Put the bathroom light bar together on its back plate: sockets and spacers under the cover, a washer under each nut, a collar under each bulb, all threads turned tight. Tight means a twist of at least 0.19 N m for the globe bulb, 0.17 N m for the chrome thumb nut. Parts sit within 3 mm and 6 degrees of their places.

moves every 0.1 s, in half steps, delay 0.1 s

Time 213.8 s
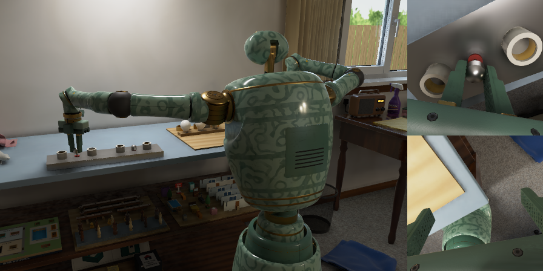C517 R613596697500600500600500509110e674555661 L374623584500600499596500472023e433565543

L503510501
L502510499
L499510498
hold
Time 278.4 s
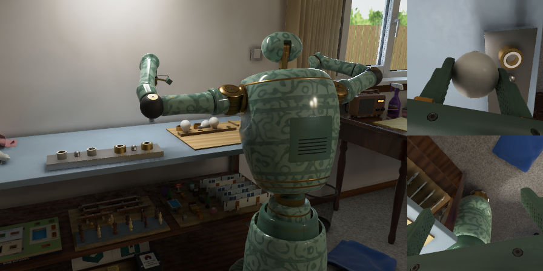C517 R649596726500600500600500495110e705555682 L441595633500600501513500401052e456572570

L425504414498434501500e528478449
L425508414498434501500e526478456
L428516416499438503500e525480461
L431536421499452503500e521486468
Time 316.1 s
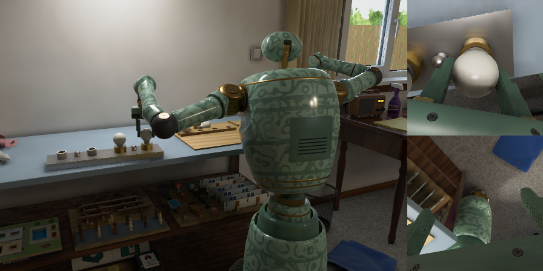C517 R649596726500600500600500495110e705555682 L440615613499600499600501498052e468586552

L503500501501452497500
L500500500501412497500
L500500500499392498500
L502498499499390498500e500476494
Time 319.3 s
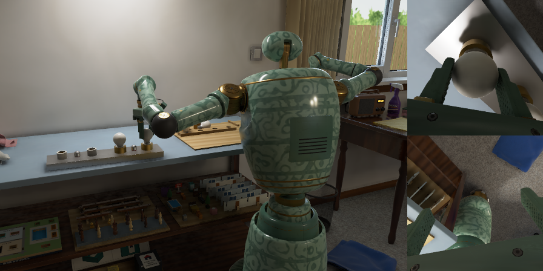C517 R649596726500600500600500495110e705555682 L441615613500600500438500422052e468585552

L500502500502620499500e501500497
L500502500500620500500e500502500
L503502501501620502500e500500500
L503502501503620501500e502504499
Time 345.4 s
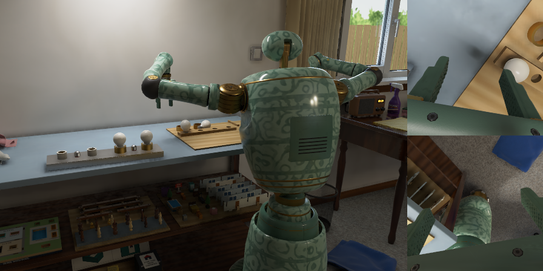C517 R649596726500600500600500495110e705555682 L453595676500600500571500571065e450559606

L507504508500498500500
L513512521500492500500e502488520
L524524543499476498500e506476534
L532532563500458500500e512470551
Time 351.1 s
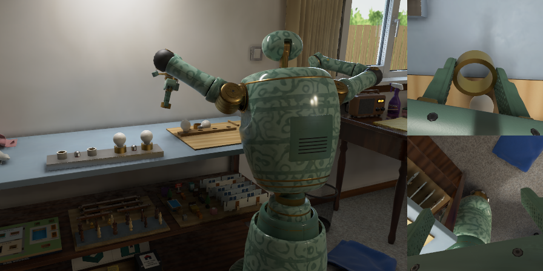C517 R649596726500600500600500495110e705555682 L453594677480594472479524595048e460534618

L431500385500482506500
L431500392504482505500
L433500399508482504500e488554401
L442502415507486502500e493554425
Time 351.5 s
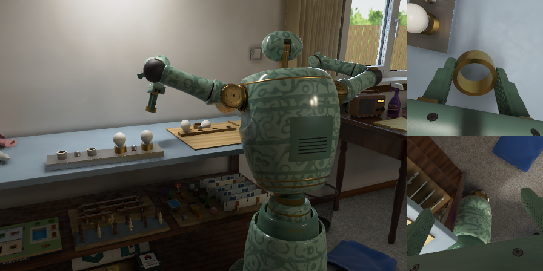C517 R649596726500600500600500495110e705555682 L437594650480593469463522590048e454543594

L454502435504488501500
L460502445504490501500e501536458
L458500446506490500500e511506455
L444500429510488499500e520486443
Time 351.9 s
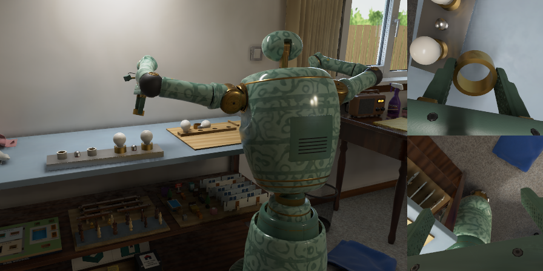C517 R649596726500600500600500495110e705555682 L428595636482594472456518588048e453554581

L428500411514484498500
L420500404515482495500
L416500405517480495500
L413502410517480495500
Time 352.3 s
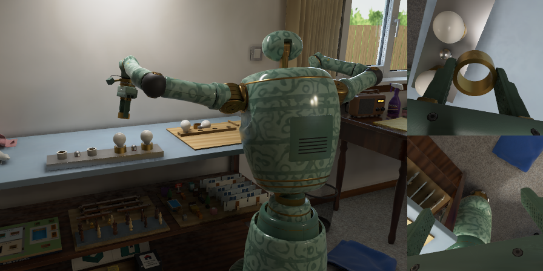C517 R649596726500600500600500495110e705555682 L412595618488597480446510584048e458552569

L413504410517482495500
L414518414517488493500e487534512
L419536421515492493500e478546530
L443564444513496494500
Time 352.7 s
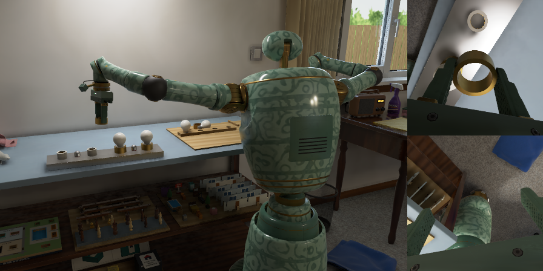C517 R649596726500600500600500495110e705555682 L394597598496600492436503577048e458556567

L468582470511498495500
L485574486
L496558495
L500536500500500500500
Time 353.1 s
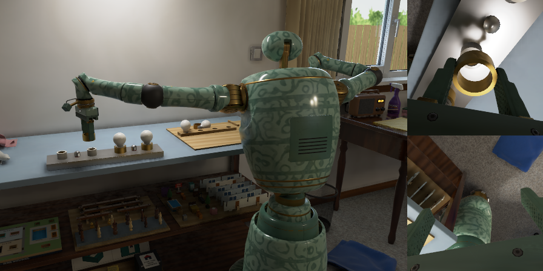C517 R649596726500600500600500495110e705555682 L386612590500600500435500576048e455562571

L501514502
L501504502
L502504499
hold
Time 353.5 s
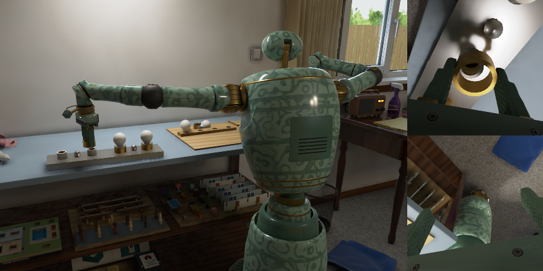C517 R649596726500600500600500495110e705555682 L386617590500600500435500576048e455563571

hold
hold
L502500499
L504502501
L509504501
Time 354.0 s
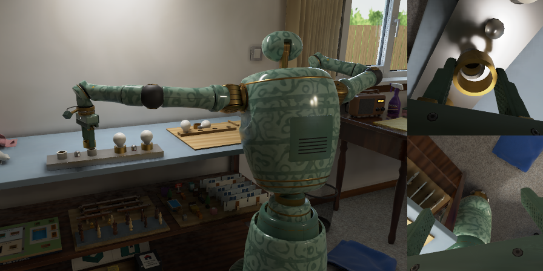C517 R649596726500600500600500495110e705555682 L386618590500600500435500576048e455562571

L511506501
L508508500
L504510499
L502510499
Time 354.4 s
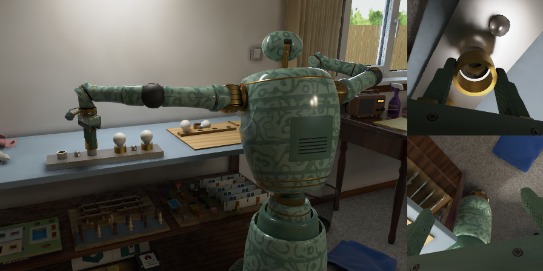C517 R649596726500600500600500495110e705555682 L388620590500600500435500576048e456562568

L500510500
L499510498
L499510498
L502510499
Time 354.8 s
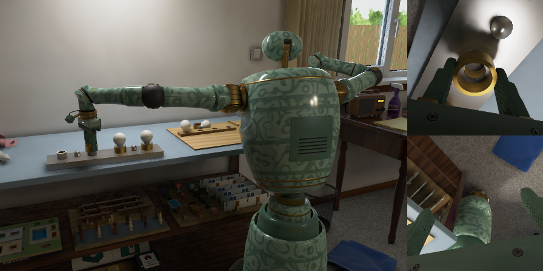C517 R649596726500600500600500495110e705555682 L388622590500600500435500576048e456562568

L502510499
L500510500
L500510500
L500510500
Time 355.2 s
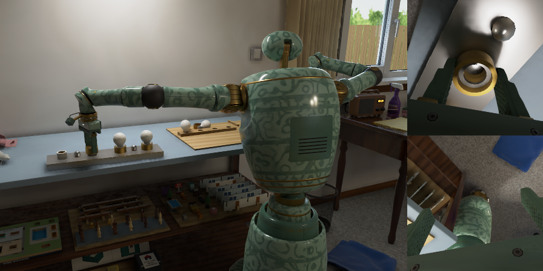C517 R649596726500600500600500495110e705555682 L388625591500600500435500576048e456562569

L502510499
L502510499
L499506498
L499502498
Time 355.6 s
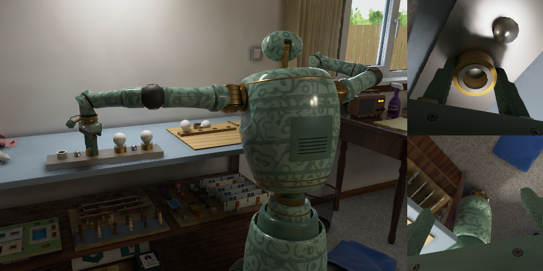C517 R649596726500600500600500495110e705555682 L388627590500600500435500576048e456563569

hold
hold
L500500500
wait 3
L499500498500500500514
hold
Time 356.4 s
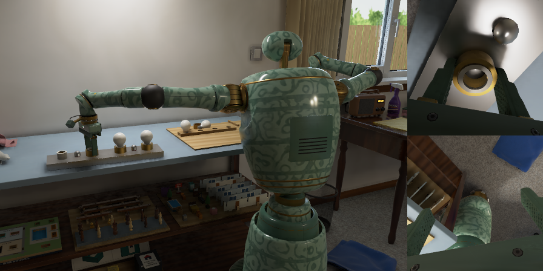C517 R649596726500600500600500495110e705555682 L388627590500600500435500576048e456563569

hold
hold
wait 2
L502484499
L503466501
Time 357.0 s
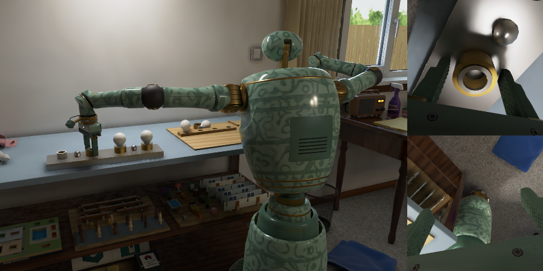C517 R649596726500600500600500495110e705555682 L388627590500600500435500576062e456563569

L503448510
L507440523500496500500
L516450558500486500500
L527466592500476500500
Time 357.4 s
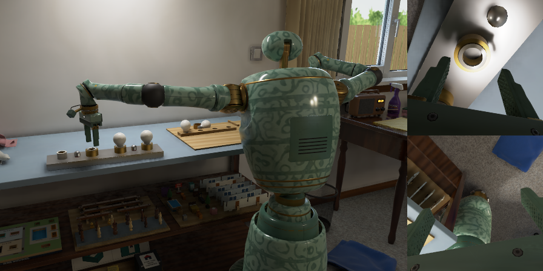C517 R649596726500600500600500495110e705555682 L389616594500600500433500574062e457561568

L534480615499466498500
L538490622499458498511
L543496618499454498500
L547496617499454498500
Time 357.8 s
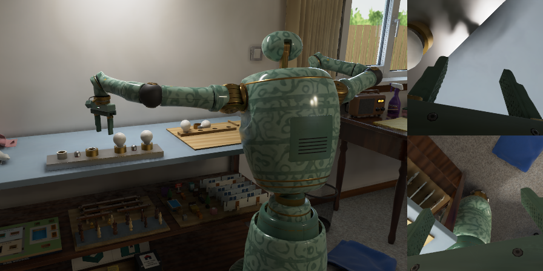C517 R649596726500600500600500495110e705555682 L396612619500600499416500554073e454562574

L555496615500454500500
L560496611500452500500
L568496604501452497500
L575496600501454497500
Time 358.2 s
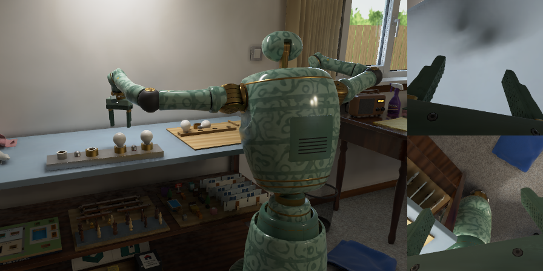C517 R649596726500600500600500495110e705555682 L408611644500600499402500522073e451569585

L584496593500454500500
L594496586500452500500e497510545
L602494579499452498500
L606494570501454497500
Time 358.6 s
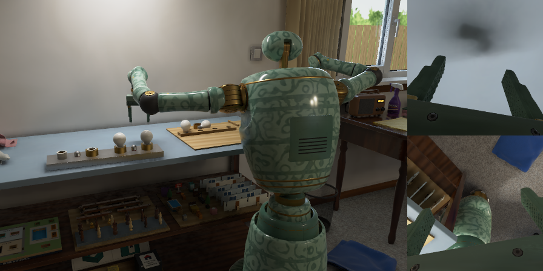C517 R649596726500600500600500495110e705555682 L427611664499600499401499487073e450574596

L610496564499454498500
L612496557499452498500
L617496552499454498500
L619496545499456498500
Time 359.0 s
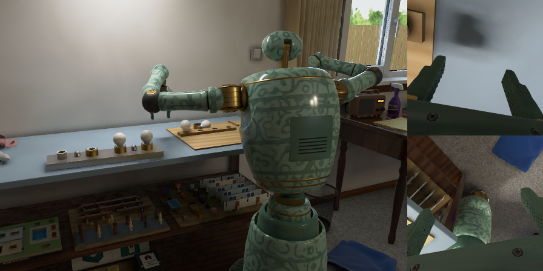C517 R649596726500600500600500495110e705555682 L447610676499600499409499459073e450574607

L613496540501466497500
L603498535501478497500
L575506525
L542512514
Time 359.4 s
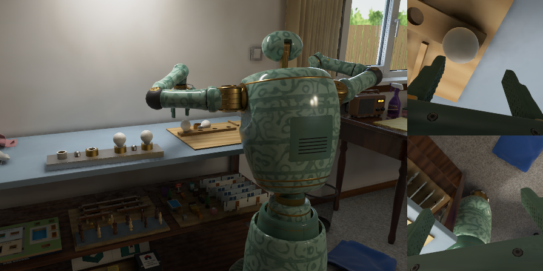C517 R649596726500600500600500495110e705555682 L474609686499600500422499437073e452573618

L518514505
L504508501
hold
L499500498
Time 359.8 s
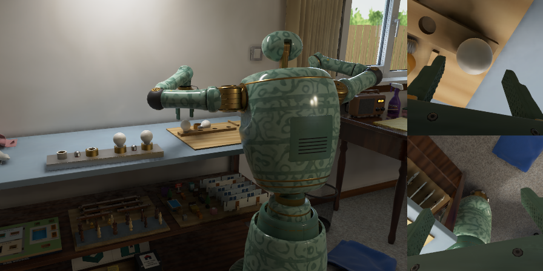C517 R649596726500600500600500495110e705555682 L477612688500600500423500437073e453574622

hold
hold
L502508499
L504520499
L503538497
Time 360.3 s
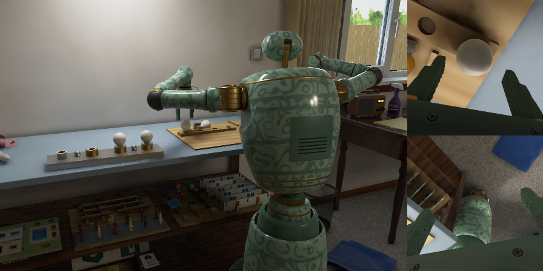C517 R649596726500600500600500495110e705555682 L477613688500600500423500437073e453575621

L501548497
L501542497
L502528499500498500500
L502516499
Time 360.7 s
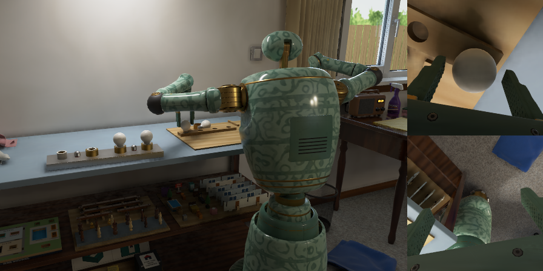C517 R649596726500600500600500495110e705555682 L478622687500600500423500437073e453579620

L500508500500500500500
hold
hold
L499498498500500500460
L499498498500500500460
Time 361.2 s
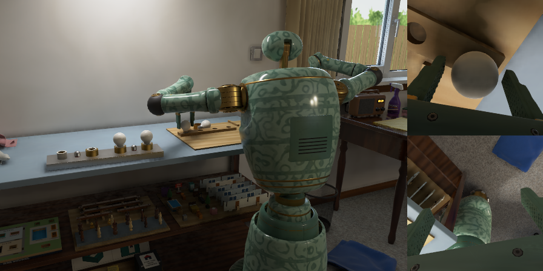C517 R649596726500600500600500495110e705555682 L478624687500600500423500436073e453580620

L499498498500500500460
L502500499500500500490
L502500499500500500490
L502500499500500500490
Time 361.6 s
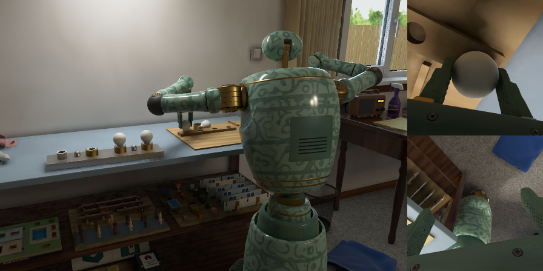C517 R649596726500600500600500495110e705555682 L478624687500600500423500436052e453580620

hold
hold
L499500498
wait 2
L500484500
L499462498
L493432490500494500500
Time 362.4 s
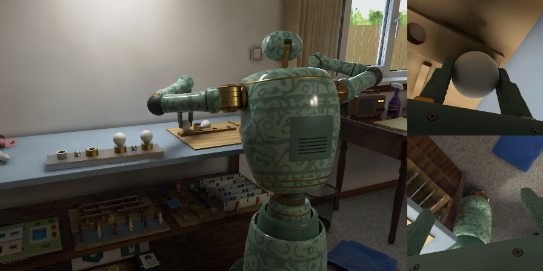C517 R649596726500600500600500495110e705555682 L478624687500600500423500436052e453579620

L483410478500486500500
L462408458500472500500
L442422436500460500500
L427444420498452501500
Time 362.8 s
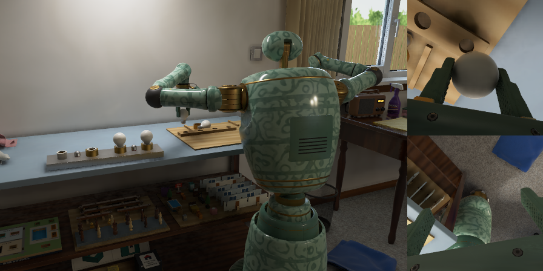C517 R649596726500600500600500495110e705555682 L474606683500600500430500428052e451570616

L418466412498450501500
L415482407498448501500
L414492405498448501500
L414498405500446500500
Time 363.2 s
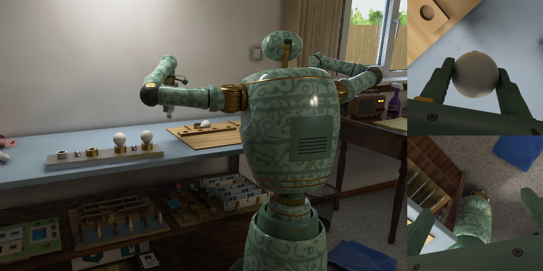C517 R649596726500600500600500495110e705555682 L457597665500600500461500408052e450566596

L413500408500446500500
L413500408498448501500
L413500408498448501500
L415500407498448501500
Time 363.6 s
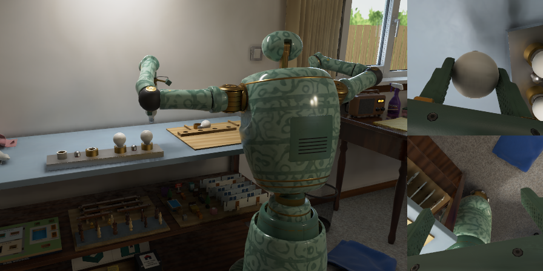C517 R649596726500600500600500495110e705555682 L438597645501600500499500400052e453567578

L414500405498448501500
L414500405499448503500
L413500408501448502500
L413500408501448502500
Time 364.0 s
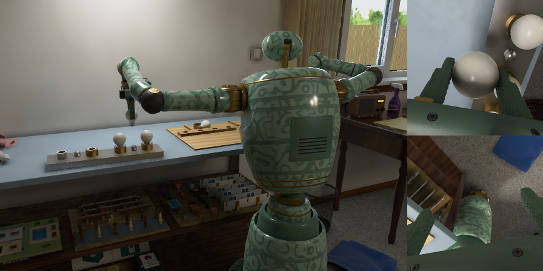C517 R649596726500600500600500495110e705555682 L420597625501600500537500407052e457566567

L412502406499448503500
L413506408499450503500
L414512412498452501500
L419526414498462501500e489508526
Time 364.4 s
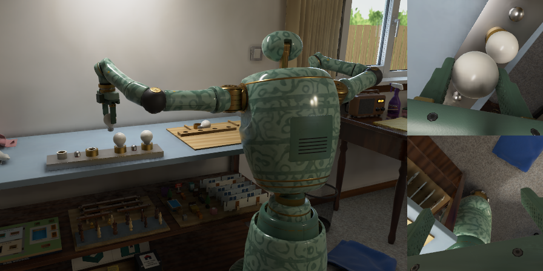C517 R649596726500600500600500495110e705555682 L402598605501600501570500428052e458565565

L429538426499476503500e487512531
L451542450
L473540475
L491526490499500503500
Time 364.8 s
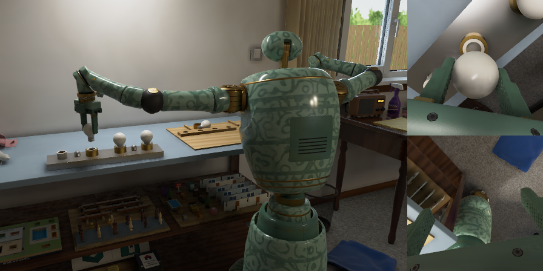C517 R649596726500600500600500495110e705555682 L387605589501600501582499443052e455567571

L497512497
L500504500
L500504500
hold
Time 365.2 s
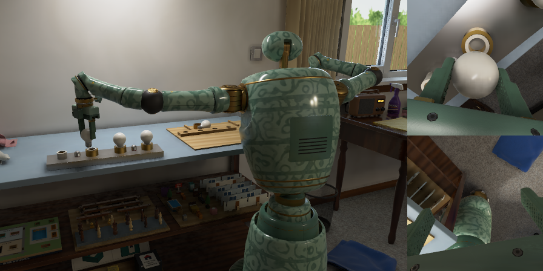C517 R649596726500600500600500495110e705555682 L386609588500600500582500443052e455567571

hold
hold
L503500501
L504500507
L507502508
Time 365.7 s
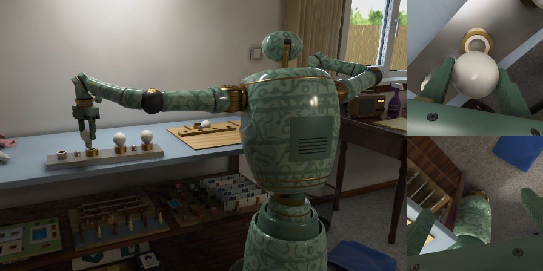C517 R649596726500600500600500495110e705555682 L386610588500600500582500443052e455567571

L507502508
L506504506
L506506506
L506508505
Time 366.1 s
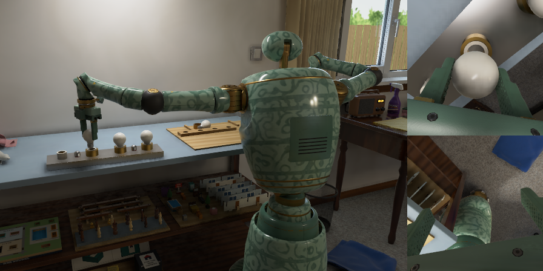C517 R649596726500600500600500495110e705555682 L387610590500600500582500443052e456567569

L503510501
L499510498
L499510498
L502510499
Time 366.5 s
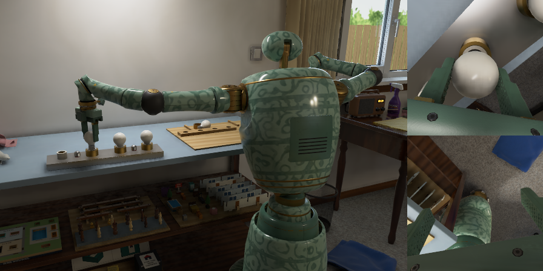C517 R649596726500600500600500495110e705555682 L388613591500600500582500443052e456567568

L502510499498500501500
L499506498
L500498500500500500500
hold
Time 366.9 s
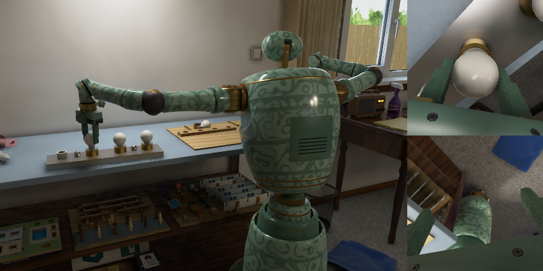C517 R649596726500600500600500495110e705555682 L388614591500600500582500443052e456567568

hold
L501500497
hold
hold
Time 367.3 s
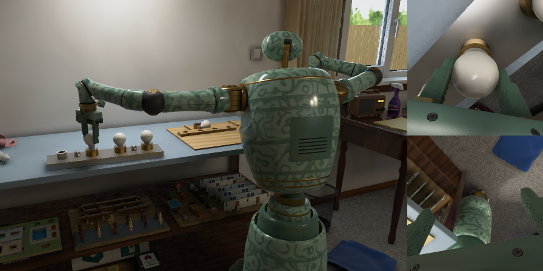C517 R649596726500600500600500495110e705555682 L388614591500600500582500443052e456567568

L500500500500508500500
L499500498500546500500
L499500498500588500500
L500500500499610503500
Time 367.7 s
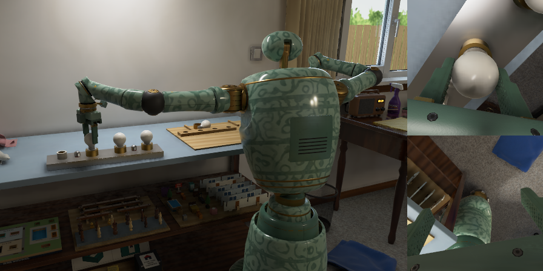C517 R649596726500600500600500495110e705555682 L388614591500600500567500426052e456568568

L500500500499614503500
L499500498500614500500e501510502
L499500498500614500500
L500500500501614502500
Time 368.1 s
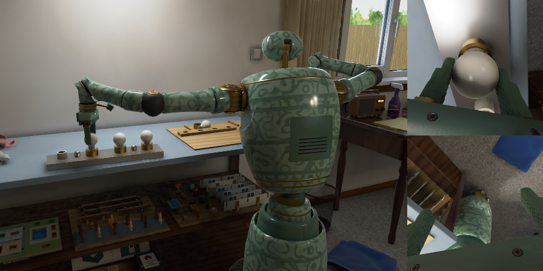C517 R649596726500600500600500495110e705555682 L388615591500600500489500401052e456569568

L500500500499614503500
L500500500499614503500
L500500500501614502500e501510497
L500500500501614502500
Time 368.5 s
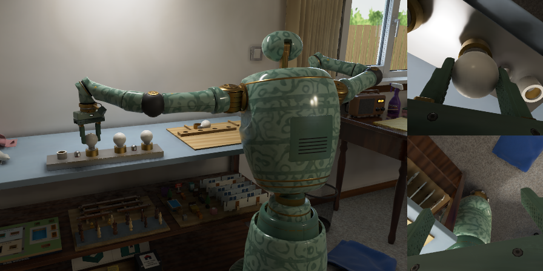C517 R649596726500600500600500495110e705555682 L388615591500600499418499443052e456569568

L500500500501612502500
L501500502501614502500
L501500502501616502500e498510501
L500500500501614502500
